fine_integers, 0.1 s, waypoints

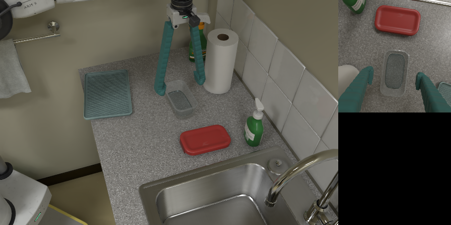R 599 612 113, 1 0 -100, -67 -74 0, 126. Camera 980 -234 955, -31 61 -73, 90 45 0
59876,61210,11297,29317,-11267,97,12612

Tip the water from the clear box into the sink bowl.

59864,61224,10297,29344,-11203,-55,12612
